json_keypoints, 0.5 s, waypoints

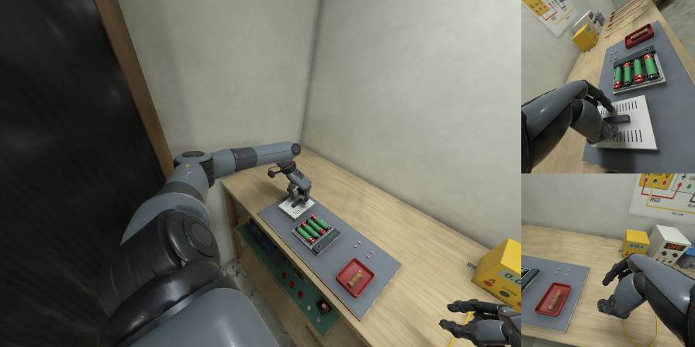R 481 -68 190, 0 47 -88, 98 -16 -9, 16, tips 17 24 123, 25 69 125, 6 44 75, -13 40 67. L 570 430 63, -1 1 -100, -49 87 1, 14, tips 17 -26 124, 26 -69 124, 6 -44 75, -13 -40 66. Base. Camera 102 69 655, 47 62 -62, 80 -60 0
{"right": {"points": [481.3, -125.3, 295.9, 463.7, -65.7, 191.7, 498.6, -71.3, 188.6], "thumb": [16.9, 24.3, 123.3], "index": [25.5, 68.8, 125.4], "middle": [5.6, 43.8, 74.9], "ring": [-13.1, 40.2, 66.8]}, "left": {"points": [571.2, 428.7, 183.4, 561.7, 444.5, 63.6, 578.4, 414.7, 63.2], "thumb": [17.0, -25.6, 123.6], "index": [25.5, -68.7, 124.5], "middle": [5.6, -43.8, 74.6], "ring": [-13.1, -39.8, 66.4]}, "base": [0.0, 0.0, 0.000]}

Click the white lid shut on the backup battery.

{"right": {"points": [481.4, -125.4, 295.6, 463.8, -65.7, 191.4, 498.7, -71.3, 188.3], "thumb": [16.3, 24.0, 123.4], "index": [25.4, 69.4, 125.2], "middle": [5.6, 43.8, 75.0], "ring": [-13.2, 40.2, 67.1]}, "left": {"points": [571.2, 427.7, 173.5, 562.3, 444.3, 53.7, 579.1, 414.0, 53.3], "thumb": [17.0, -24.5, 123.6], "index": [25.3, -67.8, 125.2], "middle": [5.6, -43.8, 75.4], "ring": [-13.1, -39.6, 66.4]}}
